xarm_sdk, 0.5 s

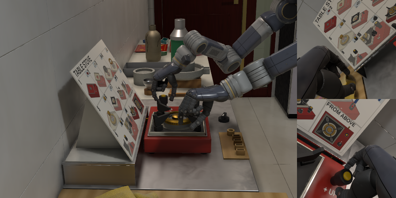R 562 35 109, 1 -1 -100, 100 -6 1, 26, tips 15 19 124, 15 75 126, 7 44 74, -10 40 64, -21 39 59. L 477 400 163, 43 21 -88, -90 4 -43, 9, tips 15 -30 125, 15 -64 126, 7 -44 74, -10 -40 66, -22 -39 59. Base. Camera 486 1432 605, 9 -94 -34, -100 -8 -3
right.set_servo_cartesian([562.0, 35.2, 109.5, 179.2, 0.6, 86.7])
right.set_gripper_position(226)
right.move_thumb(15.2, 18.8, 124.0)
right.move_index(15.2, 75.0, 125.7)
right.move_middle(6.6, 43.8, 74.2)
right.move_ring(-9.5, 40.4, 64.2)
right.move_little(-21.3, 39.0, 59.2)
left.set_servo_cartesian([477.1, 400.4, 162.8, -153.7, 11.7, -86.8])
left.set_gripper_position(84)
left.move_thumb(15.4, -29.6, 124.6)
left.move_index(15.3, -64.2, 125.7)
left.move_middle(6.5, -43.8, 74.2)
left.move_ring(-9.8, -39.8, 66.4)
left.move_little(-21.5, -39.1, 59.3)
base.move(0.0, 0.0, 0.0)

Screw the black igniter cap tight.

right.set_servo_cartesian([562.4, 34.9, 110.5, 179.9, 0.2, 144.5])
right.set_gripper_position(225)
right.move_thumb(15.1, 18.7, 124.0)
right.move_index(15.3, 75.1, 125.8)
right.move_middle(6.6, 43.9, 74.3)
right.move_ring(-9.5, 40.4, 64.9)
right.move_little(-21.2, 39.1, 59.6)
left.set_servo_cartesian([477.1, 400.6, 162.8, -153.7, 11.7, -86.8])
left.move_thumb(15.4, -29.4, 124.6)
left.move_index(15.2, -64.0, 125.6)
left.move_middle(6.5, -43.9, 74.4)
left.move_little(-21.4, -39.1, 59.3)
base.move(-0.1, 0.2, 0.0)
